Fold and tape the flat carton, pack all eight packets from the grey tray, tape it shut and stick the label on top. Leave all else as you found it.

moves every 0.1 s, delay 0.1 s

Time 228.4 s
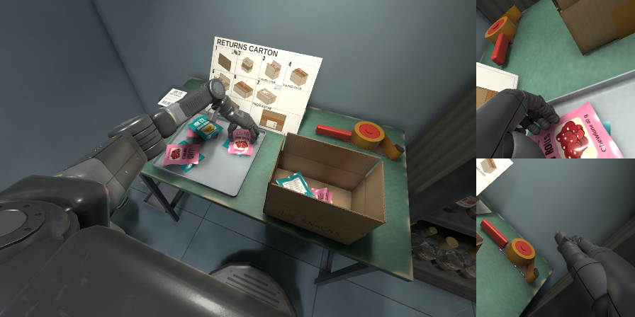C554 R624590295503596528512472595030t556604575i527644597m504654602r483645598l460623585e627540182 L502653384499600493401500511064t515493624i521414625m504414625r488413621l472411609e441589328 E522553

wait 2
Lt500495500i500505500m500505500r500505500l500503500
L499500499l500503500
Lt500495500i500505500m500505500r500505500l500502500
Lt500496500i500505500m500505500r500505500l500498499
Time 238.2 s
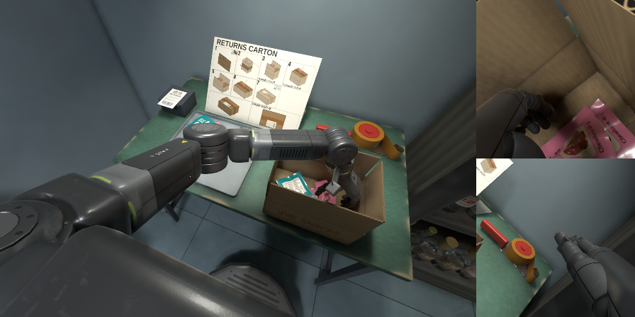C554 R623590296503596528512472595030t556604575i527644597m504654602r483645598l460623585e627540182 L570647318481598507409479536068t515495624i521411625m504412625r488411621l472410609e481588322 E522553

L499487500
L499476500
L499469500
L499468500e501483508
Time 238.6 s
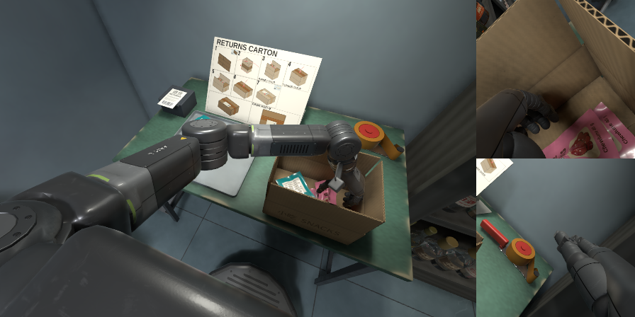C554 R623590296503596528512472595030t556604575i527644597m504654602r483645598l460623585e627540182 L570641318481598507409480536068t515495624i521411625m504412625r488411621l472410609e480586323 E522553

L499469500
L499470500
L499481500
L499492500
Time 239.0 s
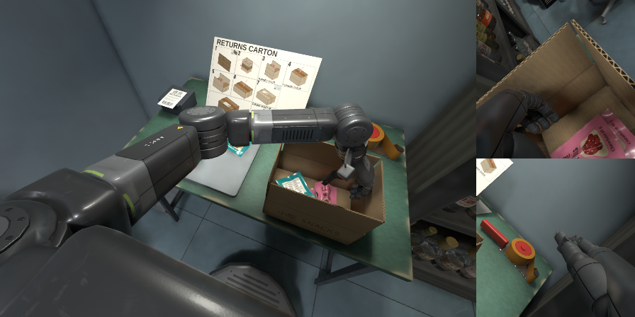C554 R623590296503596528512472595030t556604575i527644597m504654602r483645598l460623585e627540182 L570628318481598507409480536068t515495624i521411625m504412625r488411621l472410609e480580326 E522553

hold
hold
hold
L499475500t500497500i500501500m500501500r500502500l500501500
L499452500t500491500i500504500m500502500
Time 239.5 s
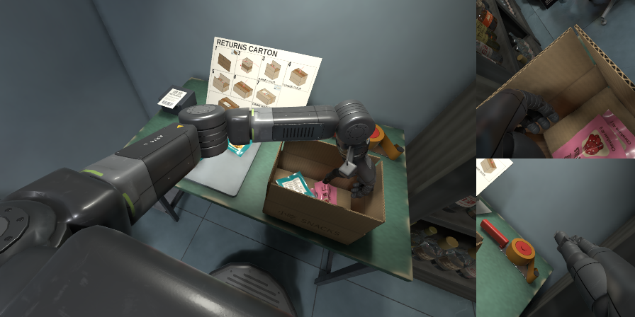C554 R623590296503596528512472595030t556604575i527644597m504654602r483645598l460623585e627540182 L570625318480598507409479536068t515494624i521411625m504412625r488411621l472410609e481578327 E522553

L498442501501498500500t500497500i500501500m500501500r500501500
L495451502500496500500t500501500i500501500
L492462506500492499500t500504500
L488475510501488499500
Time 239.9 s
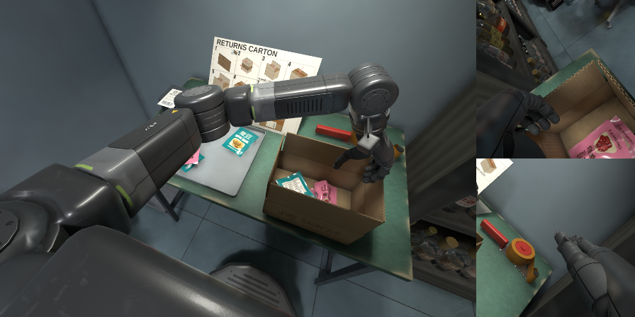C554 R623590296503596528512472595030t556604575i527644597m504654602r483645598l460623585e627540182 L569606319481598507408480532063t515491624i521413625m504413625r488413621l472411609e481570330 E522553

L485487514501483499500e483491509
L483495516501481499500
L482499518501480499500
L482500518502480498500
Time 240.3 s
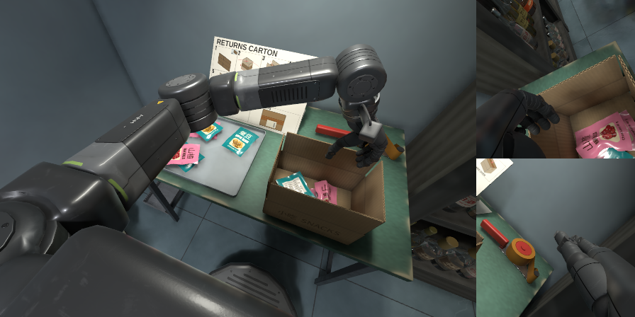C554 R623590296503596528512472595030t556604575i527644597m504654602r483645598l460623585e627540182 L563602324481598504402481509065t515493624i521413625m504413625r488413621l472411609e474567333 E522553

L482500517502480498500
L481500517502480498500
L482499517502480499500
L482499517501480499500
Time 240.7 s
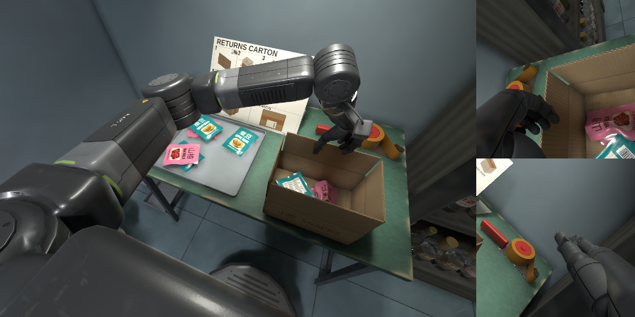C554 R624590296503596528512472595030t556604575i527644597m504654602r483645598l460623585e627540182 L556602332483599501403484481065t515493624i521413625m504413625r488413621l472411609e466567335 E522553

L482500517501480498500
L481500518502480498500
L481499517502480499500
L482499517502480499500
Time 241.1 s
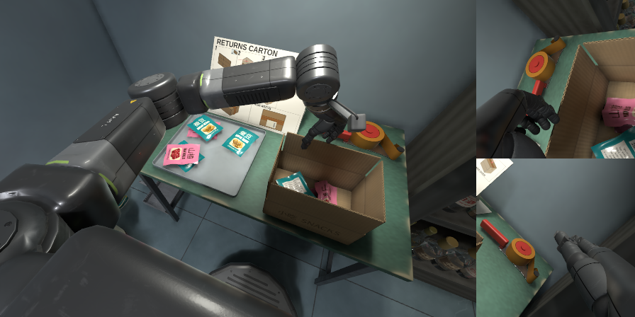C554 R624590295503596528512472595030t556604575i527644597m504654602r483645598l460623585e627540182 L548602339486599498414487451065t515493624i521413625m504413625r488413621l472411609e457568336 E522553

L482500518502479498500
L482499517502480498500
L481499517501480499500
L482499517501480499500e491498501
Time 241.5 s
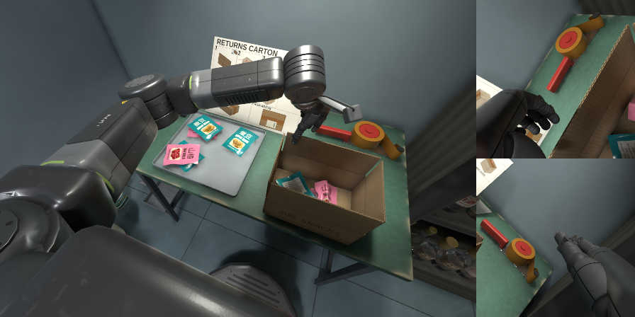C554 R624590295503596528512472595030t556604575i527644597m504654602r483645598l460623585e627540182 L542602346489599497429490430065t515493624i521413625m504413625r488413621l472411609e453569336 E522553

L482500517502480499500e492498501
L482499517502480498500e492499500
L482500517502480498500
L481499517502480499500
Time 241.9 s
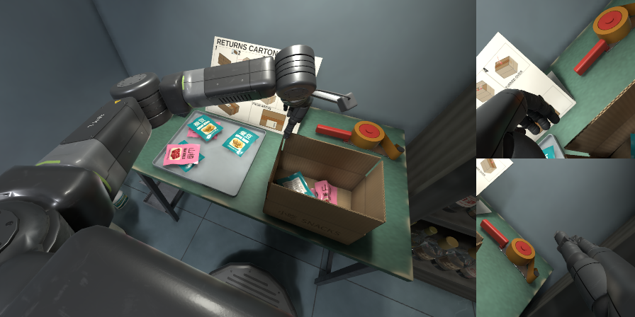C554 R624590296504596528512472595030t556604575i527644597m504654602r483645598l460623585e627540182 L535602354493600496455493411065t515493624i521413625m504413625r488413621l472411609e449569337 E522553

L481500516501480499500
L482499517501480498500
L482500517502480498500
L482499517502480499500
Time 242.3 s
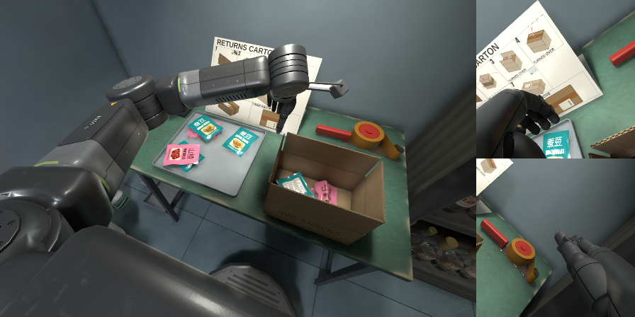C554 R624590295503596528512472595030t556604575i527644597m504654602r483645598l460623585e627540182 L528603361496600497482496402065t515493624i521413625m504413625r488413621l472411609e447570336 E522553

L482500517502480499500
L482502517502480499500
L481507517502480498500e498502500
L481511517501480498500e498504499
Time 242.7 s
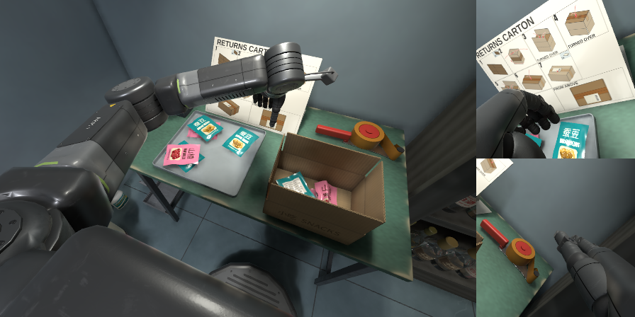C554 R624590295503596528512472595030t556604575i527644597m504654602r483645598l460623585e627540182 L522603367498600498507498400065t515493624i521413625m504413625r488413621l472411609e447571336 E522553

L481516517501480498500e499507498
L482520516502480499500e500510497
L482523516502480499500e501511497
L483524517502480498500
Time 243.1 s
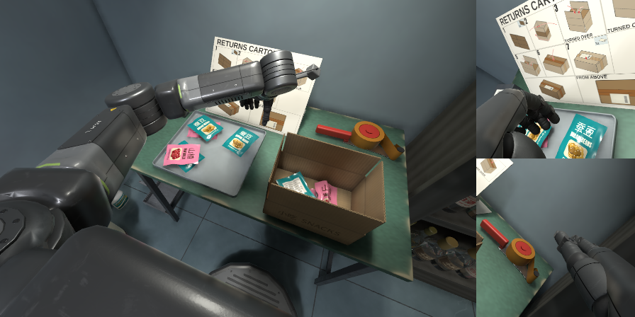C554 R624590295503596528512472595030t556604575i527644597m504654602r483645598l460623585e627540182 L514610374501600500535500406065t515493624i521413625m504413625r488413621l472411609e446573335 E522553

L482523517502480498500
L482524516502480498500
L482523517502480499500
L482524517502479499500
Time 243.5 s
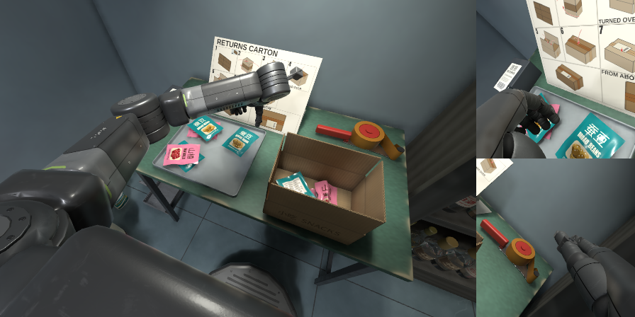C554 R624590295503596528512472595030t556604575i527644597m504654602r483645598l460623585e627540182 L508621381503600503560500420065t515493624i521413625m504413625r488413621l472411609e446578334 E522553

L482523517502480498500
L483522515501481498500
L488513510501488499500
L495505503
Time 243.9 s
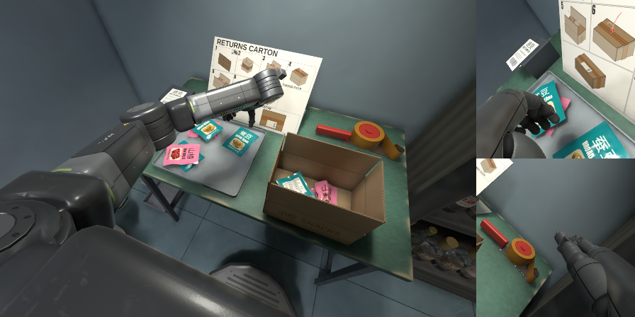C554 R624590295503596528512472595030t556604575i527644597m504654602r483645598l460623585e627540181 L501630388504600505580500440065t515493624i521413625m504413625r488413621l472411609e450583332 E522553

hold
hold
hold
L500520500e503505498
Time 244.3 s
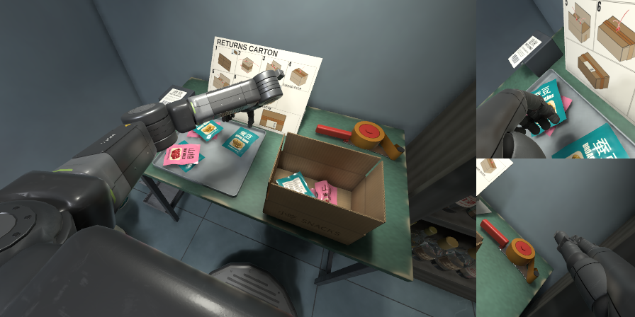C554 R624590295503596528513472595030t556604575i527644597m504654602r483645598l460623585e627540182 L501630388504600506580500440065t515493624i521413625m504413625r488413621l472411609e450583332 E522553

L501540501e508512495
L502548501
L501540501
L500532500
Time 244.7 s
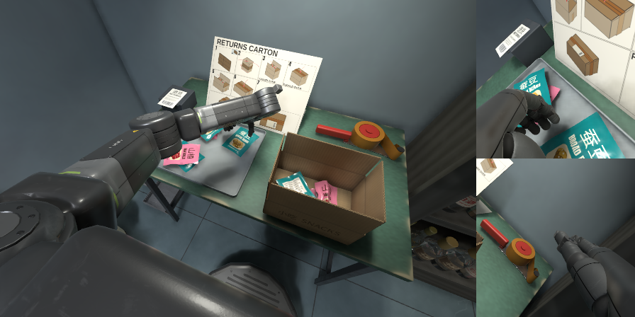C554 R624590295503596528512472595030t556604575i527644597m504654602r483645598l460623585e627540181 L502647388504600506580500440065t515493624i521413625m504413625r488412621l472411609e453588329 E522553

L499524499
L500512500
L499504500
hold
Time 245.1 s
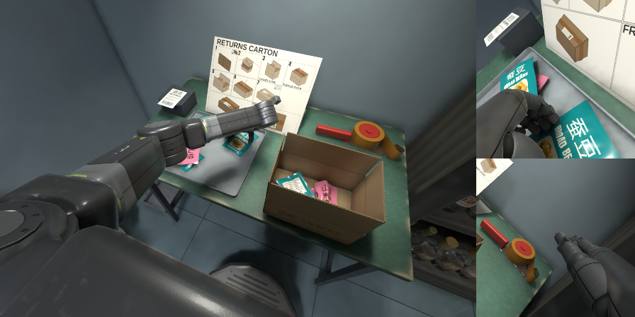C554 R624590295503596528512472595030t556604575i527644597m504654602r483645598l460623585e627540182 L502654388504600506580500440065t515493624i521413625m504413625r488412621l472411609e455591328 E522553

hold
L499500499
L499501499
L499502500
L499502500
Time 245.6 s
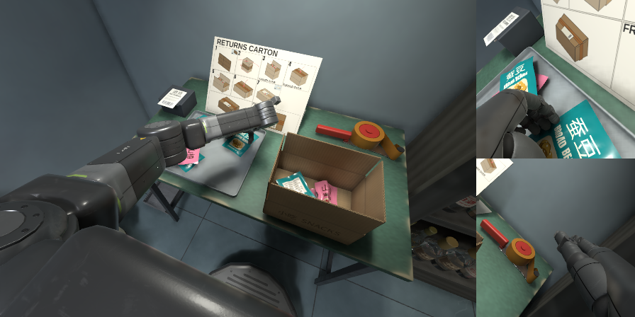C554 R624590295503596528512472595030t556604575i527644597m504654602r483645598l460623585e627540182 L502654388504600506580500440065t515493624i521413625m504413625r488412621l472411609e455591327 E522553

L499502500
L499502500
L500502500t500495500i500505500m500505500r500505500l500506500
hold
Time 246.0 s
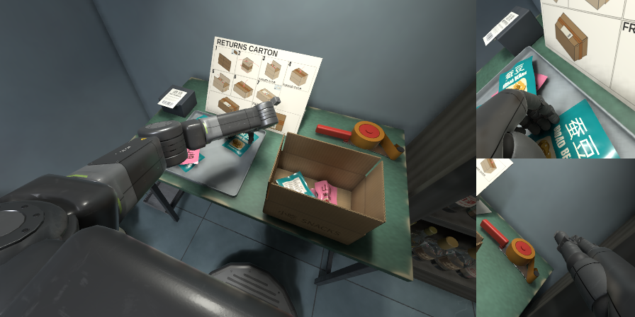C554 R624590295503596528512472595030t556604575i527644597m504654602r483645598l460623585e627540182 L502655389504600506580501440064t515493624i521414625m504414625r488413621l472411609e455591327 E522553

Li500505500m500505500r500505500l500506500
Lt500496500i500505500m500505500r500505500l500506500
L500502500t500496500i500505500r500505500l500506500
Lt501496500i500505500m500505500r500505500l500506500
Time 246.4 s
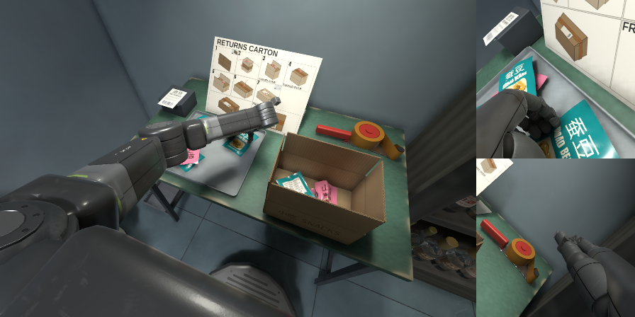C554 R624590295503596528512472595030t556604575i527644597m504654602r483645598l460623585e627540182 L502655389504600506580501440055t514489624i521420625m504418625r488419621l472420609e456591327 E522553

L499502500500499499500t501496500i500505500m500504501r500505500l500506500
Lt501495500i500505500m500504501r500505500l500506500
Li500505500m500504501r500505500l500506500
Lt501495500i500505500m500504501r500505500l500505500
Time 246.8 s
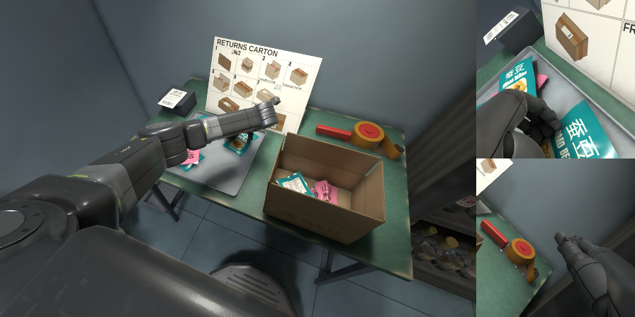C554 R624590295503596528512472595030t556604575i527644597m504654602r483645598l460623585e627540182 L502655389504600506581501441045t514485624i521426626m504424625r488426621l472428609e456591327 E522553

Lt501495500i500505500m500505500r500505500l500505500
Lt500495500i500506500m500505500r500505500l500505500
L500503499t500494500i500506500m500505500r500505500l500505500
Lt500494500i500506500r500505500l500505500
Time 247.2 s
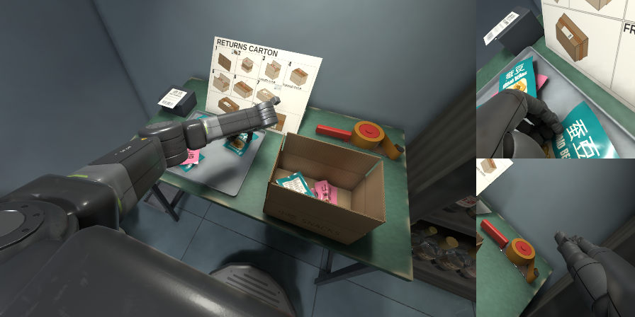C554 R624590295503596528512472595030t556604575i527644597m504654602r483645598l460623585e627540182 L502655389504600507581501441039t515483625i521430626m504427625r488431622l472434609e456591327 E522553

Lt500493500i500507500m500504501r500505500l500505500
Lt500493499i500507499m500504500r500505500l500505500
L499502499t500492499i500508499m500505500r500505500l501505500
Lt500493499i500508499m500505500r500505500l501505500
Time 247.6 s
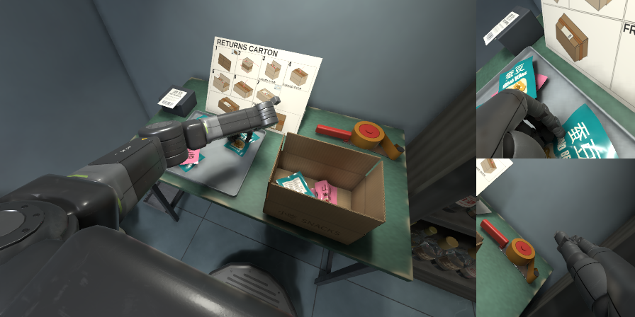C554 R624590295503596528512472595030t556604575i527644597m504654602r483645598l460623585e627540182 L502655389504600506581501441029t515478625i521436626m504431625r488436622l472440609e456591327 E522553

Lm500505500r500505500l500505500
L499503499t500494500i500507500m500505500r500506500l500505500
Lt500494500i500506500m500505500r500506500l500505500
Lt501493500i500507499m500505500r500506500l500505500
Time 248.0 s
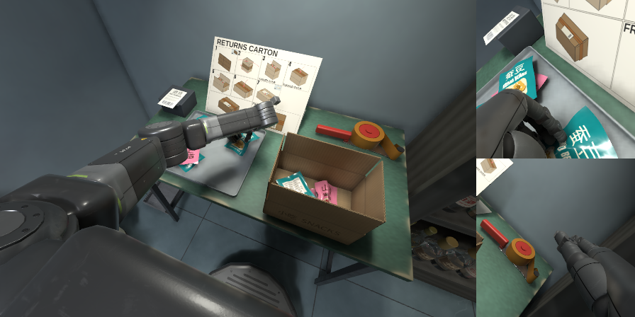C554 R624590295503596528512472595030t556604575i527644597m504654602r483645598l460623585e627540182 L502655389504600506581500441021t514475625i521442626m504436625r487442622l472446609e456591327 E522553

Lt500492500i500508499m500505500r500506499l500504500
Lt500497499i500508498m500505500r500507499
Li500507498m500505500r500506499
L498502500i500506498m500505500r500505500
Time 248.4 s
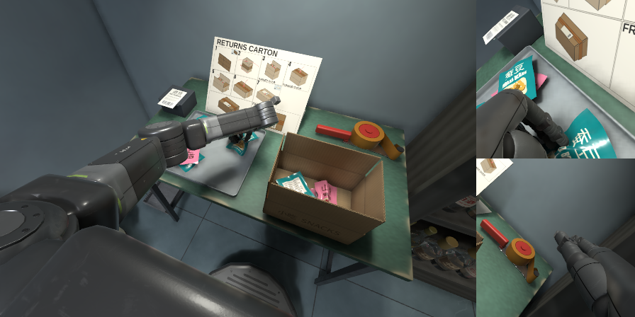C554 R624590296503596528513472595030t556604575i527644597m504654602r483645598l460623585e627540182 L502655389505600506581500441013t515473625i521449626m504442625r487449622l472451609e456591328 E522553

L499502499m500505500
Lm500505500
L500503499m500505500
Lm500505500
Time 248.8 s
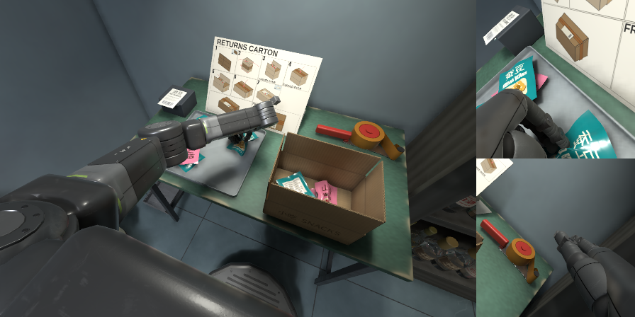C554 R624590295503596528512472595030t556604575i527644597m504654602r483645598l460623585e627540182 L502655389504600506581500441010t515474625i522451625m504447625r487452622l472451609e456591327 E522553

L500502499t501494499i499500500m500501500
Lt501489498i499503499m500501499
Lt501485497i499505498m500502498
Lt501485496i499507497
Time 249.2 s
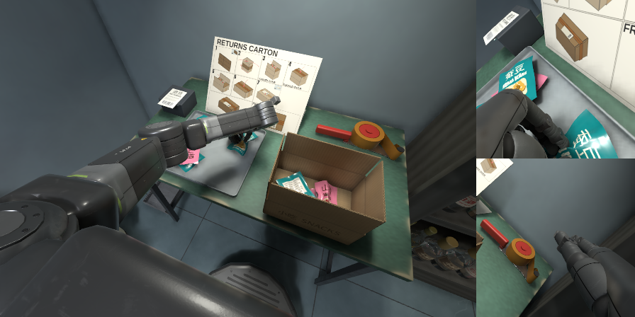C554 R624590295503596528512472595030t556604575i527644597m504654602r483645598l460623585e627540182 L502655389504600506581500441006t515470624i521451625m504448625r487452622l472451609e456591327 E522553

L499502499t501487497
L499502499
hold
Lm501502500
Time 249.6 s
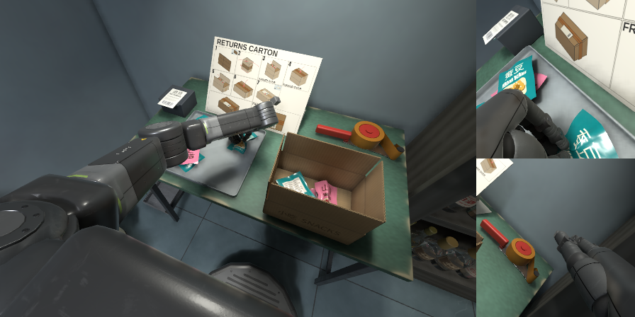C554 R624590295503596528512472595030t556604575i527644597m504654602r483645598l460623585e627540182 L502655389504600506581500441001t515466624i521451625m504450624r487452622l472451609e456592327 E522553

L499503500t501489497
Li500507498
hold
L499502500
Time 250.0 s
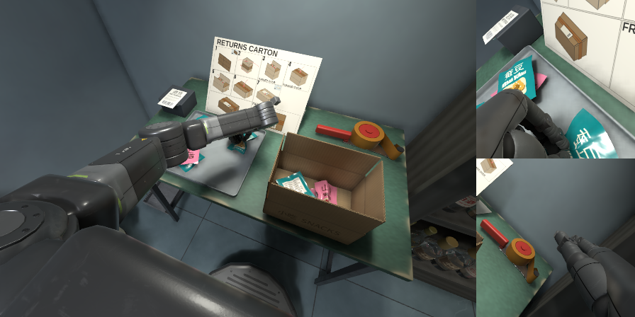C554 R624590296503596528512472595030t556604575i527644597m504654602r483645598l460623585e627540182 L502655389504600506581500441000t515466624i521452625m505451624r487452622l472451609e456592328 E522553

Lm500502500
hold
Lt501488496i498507497m500503499
L498503499t502488497
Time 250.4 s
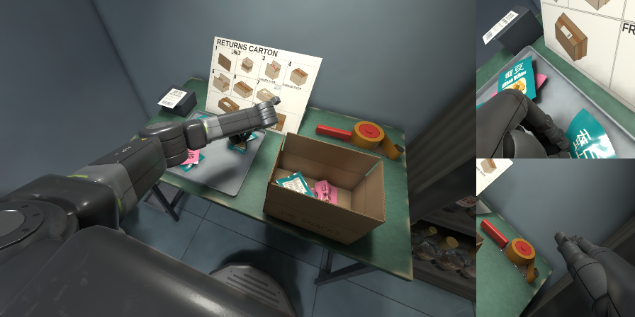C554 R624590295503596528512472595030t556604575i527644597m504654602r483645598l460623585e627540182 L502655389505600506581500441000t514466624i522453625m505451625r487452622l472451609e456592327 E522553

hold
L499502499
Lt502487496
L499503499
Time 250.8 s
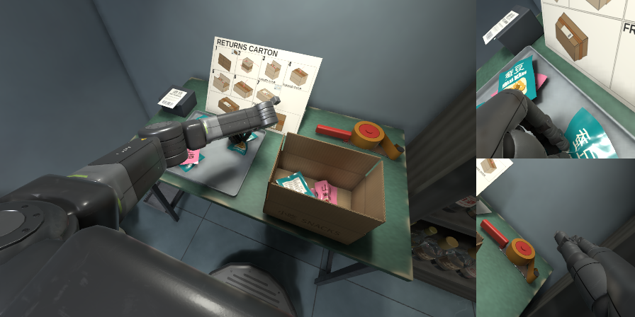C554 R624590296503596528512472595030t556604575i527644597m504654602r483645598l460623585e627540182 L502655389505600506581500441000t514467625i521453625m504451625r487452622l472451609e456592327 E522553

hold
hold
hold
L499494500
L499488499
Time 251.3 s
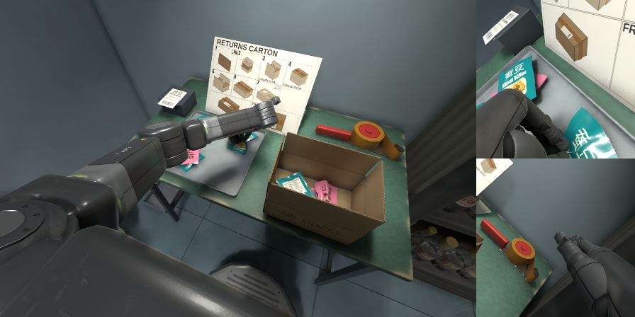C554 R624590295503596528512472595030t556604575i527644597m504654602r483645598l460623585e627540182 L502655389505600506581500441000t514466624i521453625m504451625r487452622l472451609e455591328 E522553

L499481500
L499478500
L499474500
L499475499
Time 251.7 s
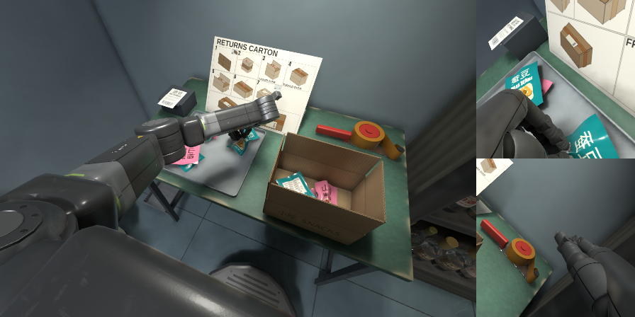C554 R624590295503596528512472595030t556604575i527644597m504654602r483645598l460623585e627540181 L502647389504600506581500441000t512466624i521452625m505453624r487452622l472451609e453589329 E522553

L499483500
hold
hold
hold
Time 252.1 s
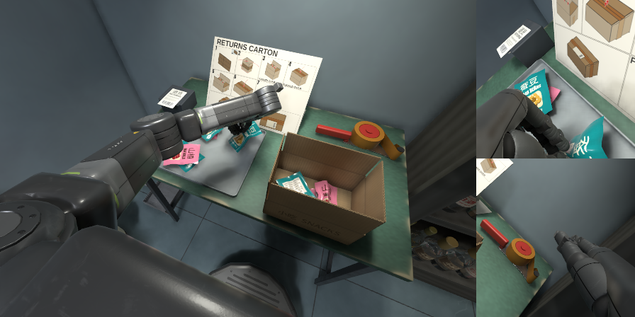C554 R624590295503596528512472595030t556604575i527644597m504654602r483645598l460623585e627540182 L502642389504600506581500441000t510464623i521453624m505453624r487453622l472451609e453588330 E522553

hold
L501491497499508501500t507488496i499507497
L503483494498516502500t507485495i499508496m500502499
L504478493498521502500t507484495i499509496e482488506
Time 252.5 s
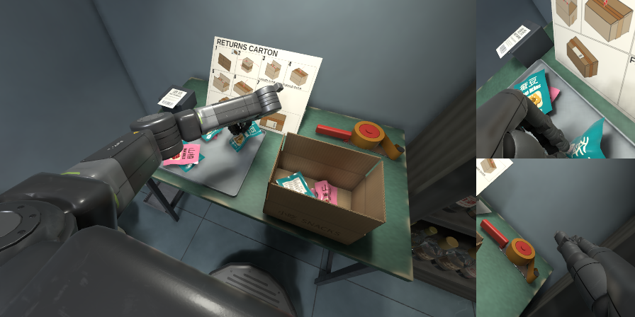C554 R624590295503596528512472595030t556604575i527644597m504654602r483645598l460623585e627540181 L502641388504600505579500438000t509464623i521454624m505453624r487453622l472451609e452587330 E522553

L504479493498521501500
L504478493498520501500
L505479493497520502500m500503499
L505479493497521502500t508484495
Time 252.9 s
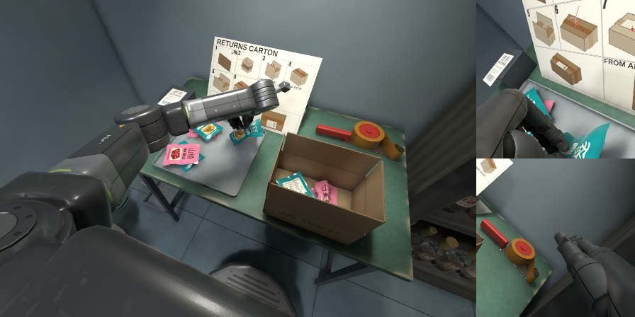C554 R624590295503596528512472595030t556604575i527644597m504654602r483645598l460623585e627540182 L505632385502600501554500416000t508463623i520454624m504453624r487453622l472451609e444582332 E522553

L505479493498521502500
L504479493498520502500
L504480494498519501500
L502487496498513501500
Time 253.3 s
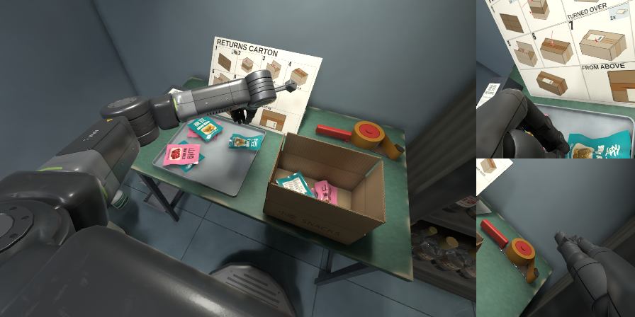C554 R624590295503596528512472595030t556604575i527644597m504654602r483645598l460623585e627540182 L507623382498600498528499404000t511461623i520457623m504452625r487453622l472451609e439578333 E522553

Li500502499m500503498r500497500l500496500
hold
L499499500500500500500t506489496i500502499m500502498
Lt505497499i500499500m501501499
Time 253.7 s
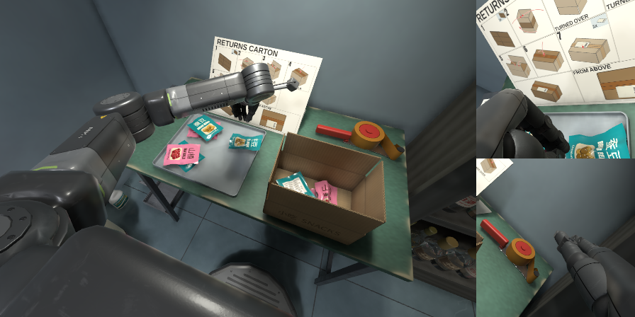C554 R624590295503596528512472595030t556604575i527644597m504654602r483645598l460623585e627540182 L507621381498600497520497402000t511460623i521455624m504451625r487450622l472448609e438577333 E522553

L499502500500502499500t504504501i501492502m500494501r500493501l499494502
L498505501500503499500t503522503i502474504m499476503r499476503l498481503
L498508501500505499500t502538502i502457503m499463502r499464501l499465500
L498508501501505499500t500537500i500462500m500465499r500465499l500469497
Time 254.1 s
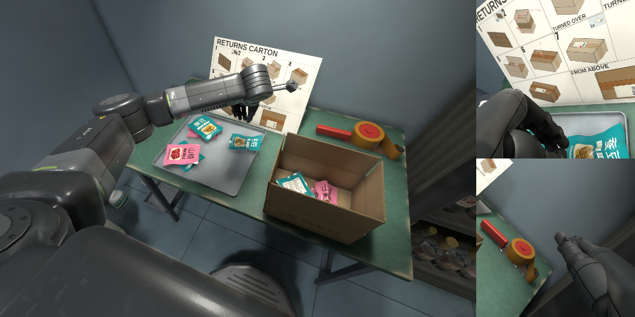C554 R624590295503596528512472595030t556604575i527644597m504654602r483645598l460623585e627540182 L507622382498600497518497402006t514465624i522446626m504443626r487442623l471440611e437578333 E522553

L498508501501505498500t500524499i499474498m501479498r501478497l502477495
L497508501500505498500t501510499i498489498m501488498r501488498l502488496
L498508501500506498500
L498508501500506499500
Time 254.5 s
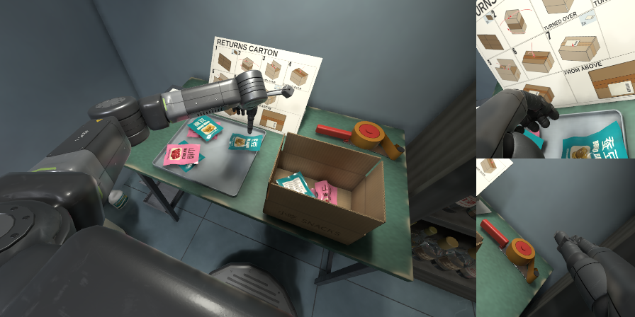C554 R624590295503596528512472595030t556604575i527644597m504654602r483645598l460623585e627540182 L507626382500600498510498400081t515502624i521405626m504407626r487406622l472405607e434579332 E522553

L498508501501505499500
L498508501501505498500
L498508501500505498500
L498507501500505499500
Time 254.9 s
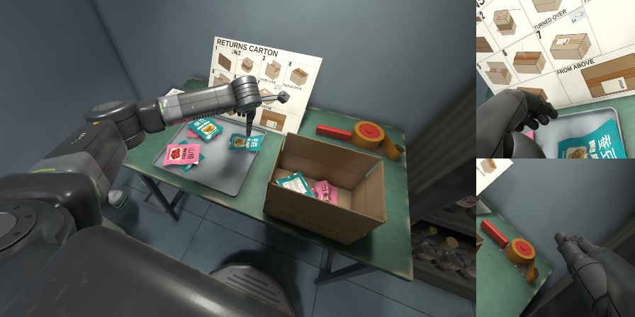C554 R624590295503596528512472595030t556604575i527644597m504654602r483645598l460623585e627540182 L507630383502600498502498400082t515502624i521405626m504405625r487404622l472404607e431581331 E522553

L498507502500505499500
L498508501500506498500
L498508501500506498500
L498508501501505498500
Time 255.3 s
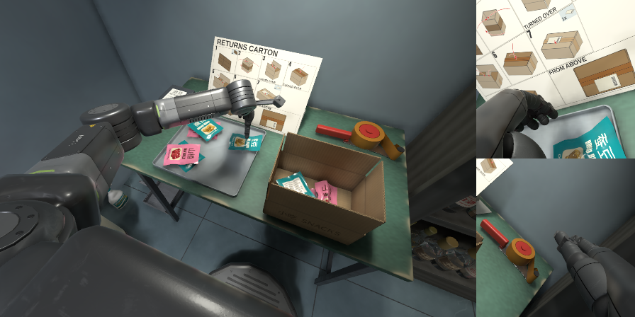C554 R624590295503596528512472595030t556604575i527644597m504654602r483645598l460623585e627540182 L506633383503600498495498400082t515502624i521405626m504405625r487404622l472404607e430582330 E522553

L498508501501505499500
L498508501500505499500
L499508502500505499500
L498508502500505498500
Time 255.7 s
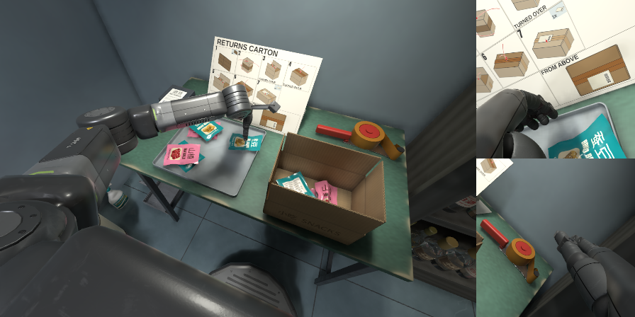C554 R624590295503596528512472595030t556604575i527644597m504654602r483645598l460623585e627540182 L506637384504600498486499401082t515502624i521405626m504405625r487404622l472404607e427583329 E522553

L498508501501505498500
L498507501501505498500
L499506500500504499500
hold
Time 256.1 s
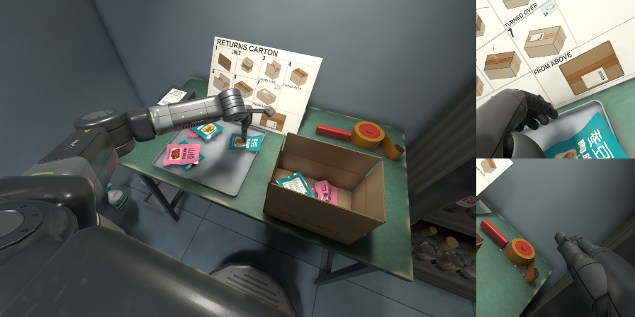C554 R624590295503596528512472595030t556604575i527644597m504654602r483645598l460623585e627540182 L506640384507600499479500402082t515502624i521405626m504405625r487404622l472404607e426584328 E522553

hold
hold
L499508500
L499517500e502504499
L499523500
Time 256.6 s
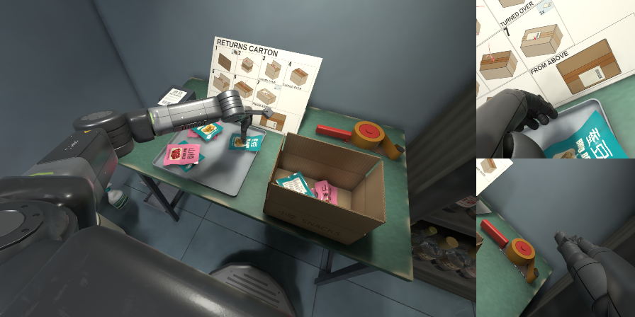C554 R624590295503596528512472595030t556604575i527644597m504654602r483645598l460623585e627540182 L506643384507600498478500402082t515502624i521405626m504405625r487404622l472404607e426585327 E522553

L500521500
L499522500
L499520500501501500500
L499513500
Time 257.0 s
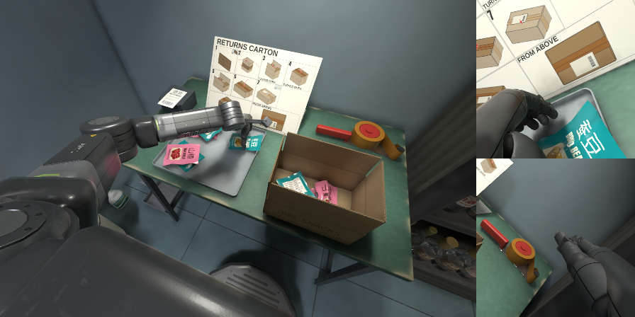C554 R624590295503596528512472595030t556604575i527644597m504654602r483645598l460623585e627540182 L506652384507600498478500402082t515502624i521405626m504405625r487404622l472404607e428588326 E522553

hold
hold
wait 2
L499500500
L499501500
